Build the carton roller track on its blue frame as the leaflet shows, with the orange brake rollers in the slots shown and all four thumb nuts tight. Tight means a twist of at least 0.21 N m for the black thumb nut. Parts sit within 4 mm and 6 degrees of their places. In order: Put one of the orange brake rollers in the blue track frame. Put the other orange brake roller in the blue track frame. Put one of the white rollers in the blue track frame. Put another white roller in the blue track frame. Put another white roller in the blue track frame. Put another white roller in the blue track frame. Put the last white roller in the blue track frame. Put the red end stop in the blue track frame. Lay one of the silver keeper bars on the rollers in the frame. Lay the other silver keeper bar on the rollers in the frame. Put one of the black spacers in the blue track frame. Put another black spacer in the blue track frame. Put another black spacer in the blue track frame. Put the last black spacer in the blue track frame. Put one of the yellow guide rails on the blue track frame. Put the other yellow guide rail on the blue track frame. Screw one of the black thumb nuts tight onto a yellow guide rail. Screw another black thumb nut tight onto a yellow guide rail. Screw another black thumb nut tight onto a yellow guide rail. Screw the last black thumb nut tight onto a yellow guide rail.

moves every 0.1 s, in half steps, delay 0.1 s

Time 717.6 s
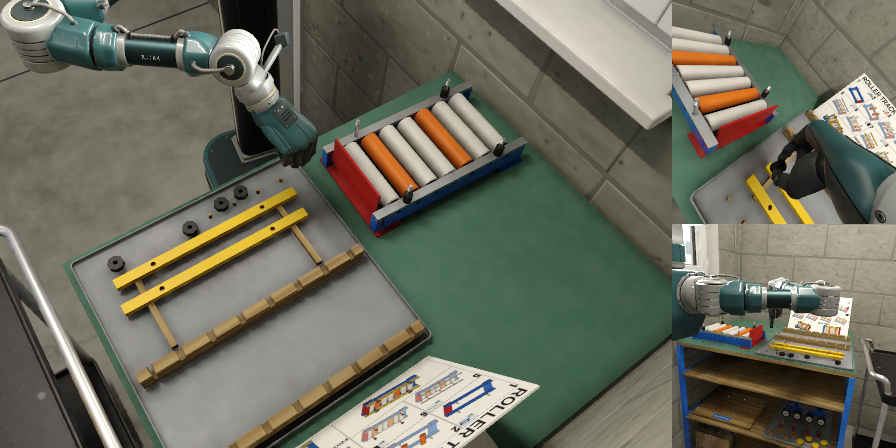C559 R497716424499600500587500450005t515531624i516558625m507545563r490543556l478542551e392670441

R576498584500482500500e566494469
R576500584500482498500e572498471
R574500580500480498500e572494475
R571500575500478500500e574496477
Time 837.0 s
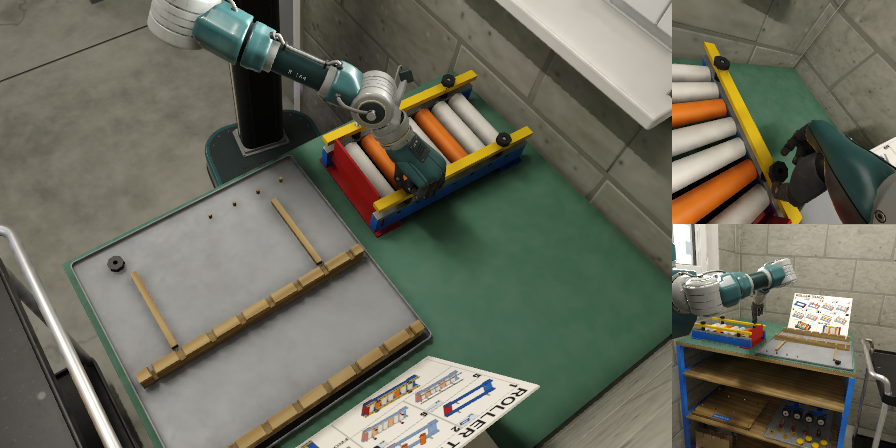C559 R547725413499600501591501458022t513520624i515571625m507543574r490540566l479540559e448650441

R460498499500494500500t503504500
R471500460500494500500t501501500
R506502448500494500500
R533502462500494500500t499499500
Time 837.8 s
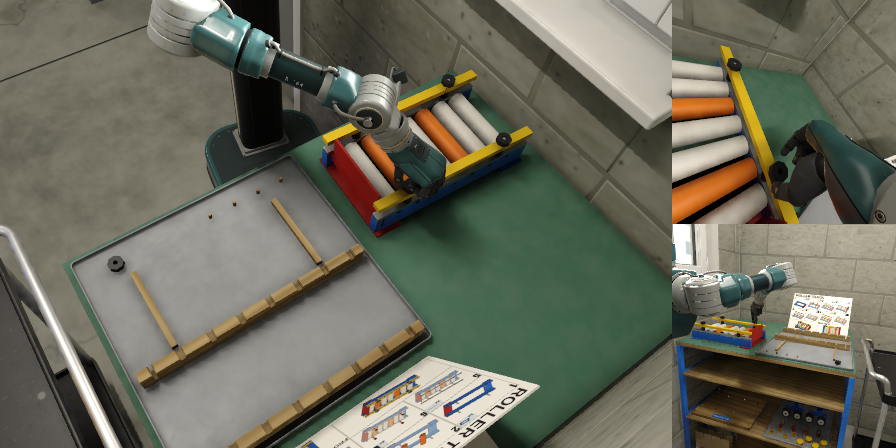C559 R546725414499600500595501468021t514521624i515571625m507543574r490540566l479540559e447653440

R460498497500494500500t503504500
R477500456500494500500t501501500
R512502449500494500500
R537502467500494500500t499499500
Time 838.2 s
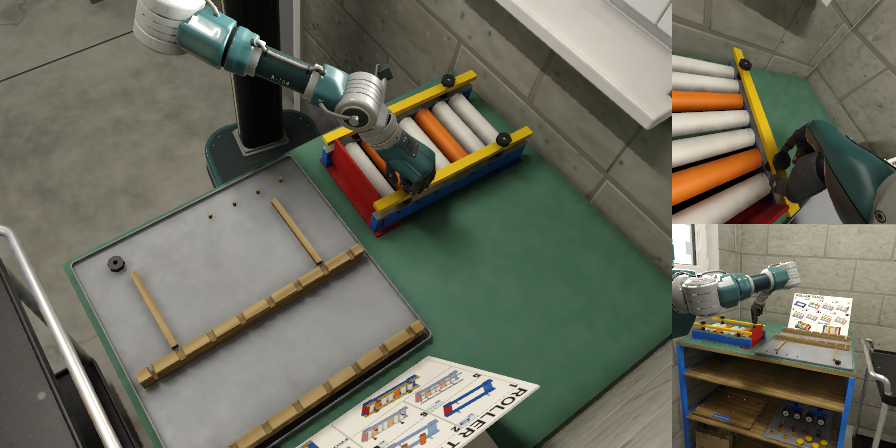C559 R544725408500600501596500473019t516523624i515571626m507543574r490540566l479540559e443657439

R541500513500492500500
R522496550500492500500e516492503
R488496555500492500500e480480501
R461498537500494500500t507507500
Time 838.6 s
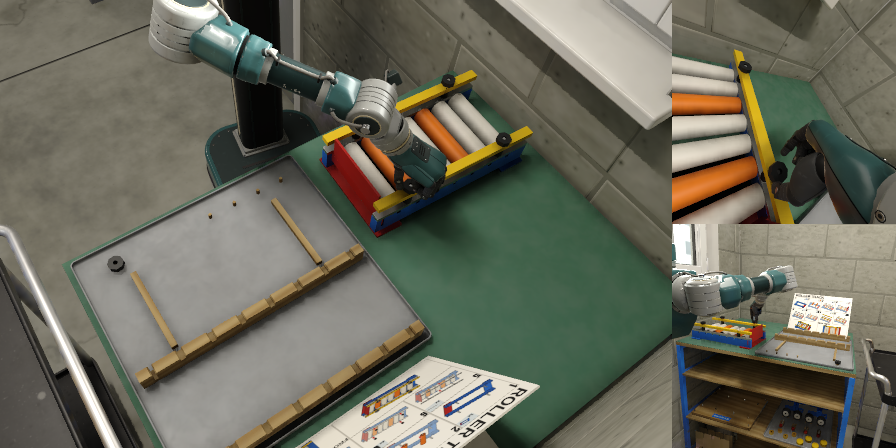C559 R546725415499600500598501479021t514521624i515571625m507543574r490540566l479540559e446656439

R461500491498494500500
R481502457500494500500t501501500
R516502451500494500500
R540502471500494500500
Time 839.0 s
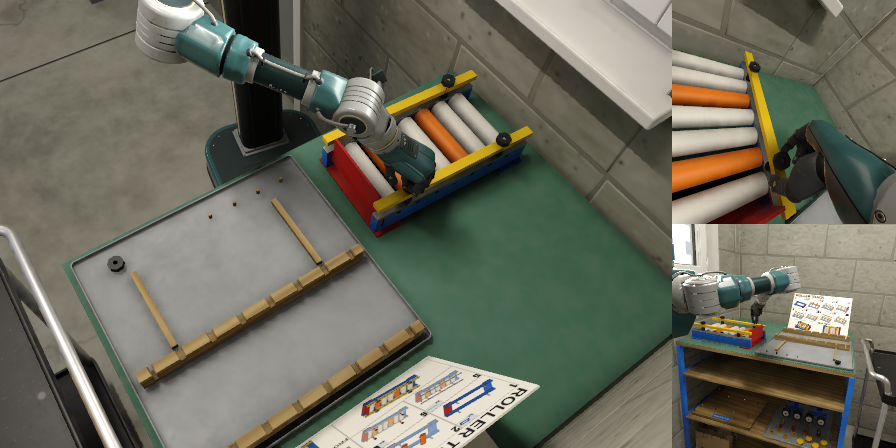C559 R543725408500600500598500483020t516523624i515572626m507543574r490540566l479540559e443660438

R541498517500492500500
R518496551500492500500e510488503
R482496553500494500500e474484498
R457498533500494500500t507507500e454494495
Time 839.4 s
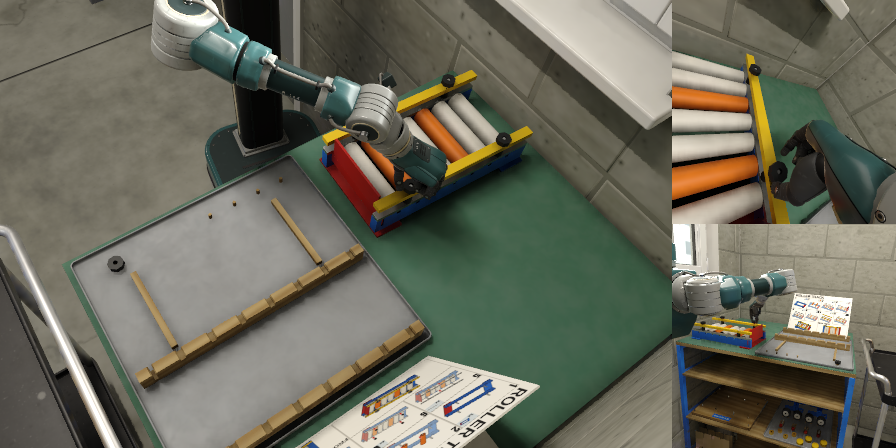C559 R545725415499600500599501489021t514521624i515571625m507543574r490540566l479540559e445660438

R463500489500494500500t503504500e470514494
R487500455500492500500t500501500e506526496
R522502451500494500500
R544502475500494500500
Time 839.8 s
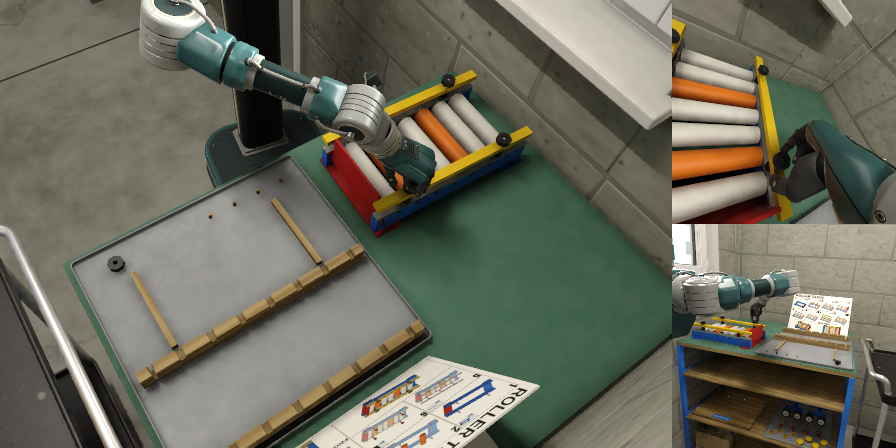C559 R545725407500600501600500494019t515523624i515571626m507543574r490540566l479540559e445663438

R539498521500492500500
R512496553498494500500
R478496551498494500500
R456496529500492500500t507506500
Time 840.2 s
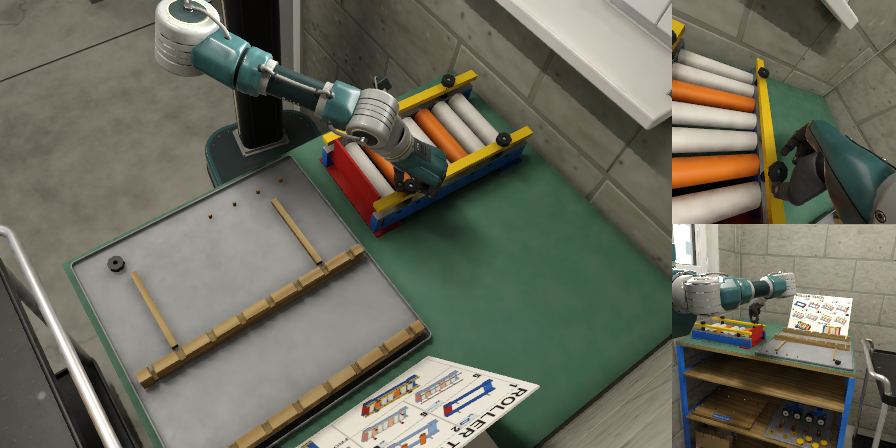C559 R545725414499600500600501499021t514521625i515571625m507543574r490540566l479540559e445663438

R465500485500492500500e474510496
R491502453500494500500t501501500e514522499
R527502456500494500500e546522505
R546502479500494500500
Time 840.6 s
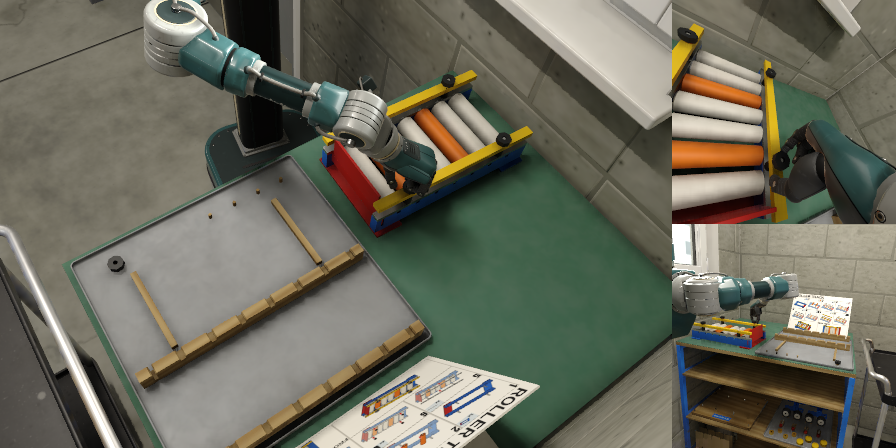C559 R544725408500600500600500504020t516523625i515572626m507543574r490540566l479540559e446666438

R536498525500494500500t499500500
R506498555498494500500
R484498551
R480498529500498500500t507507500
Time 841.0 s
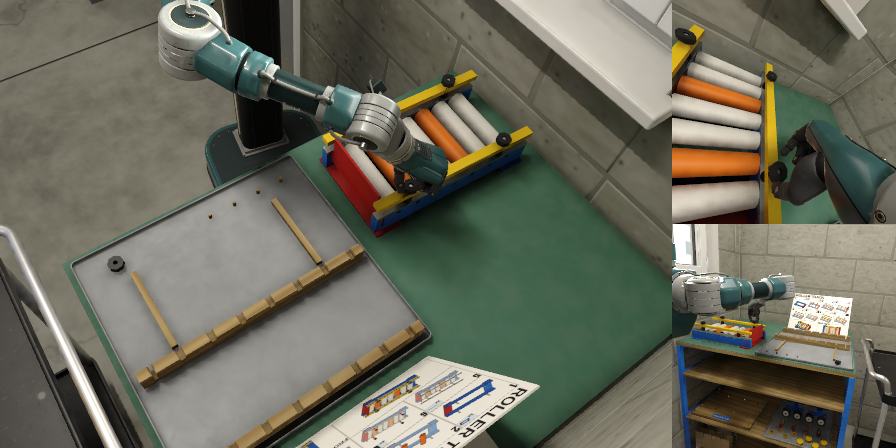C559 R546725415500600500600500508021t514521625i515571625m507543574r490540566l479540559e446665438

R485498507t504505499
Rt501501500
hold
hold
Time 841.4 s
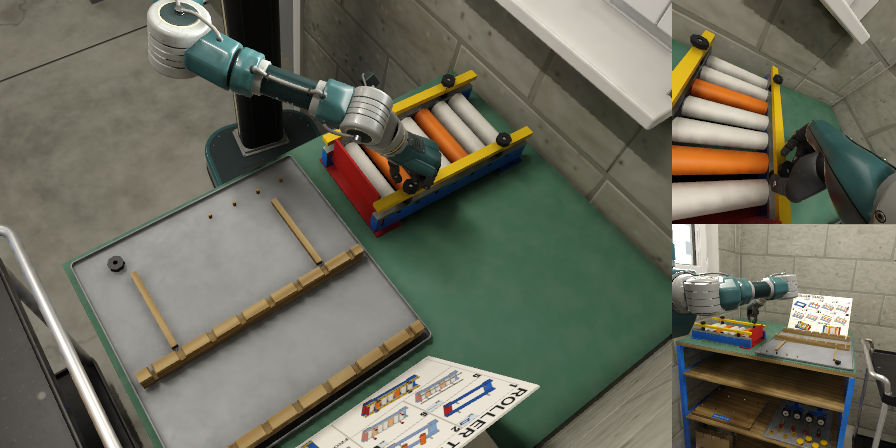C559 R545725415500600500600500508019t515523625i515571625m507543574r490540566l479540559e445665438

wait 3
R500498502
hold
R500498502
R500500502
hold
R494500502
R480498501
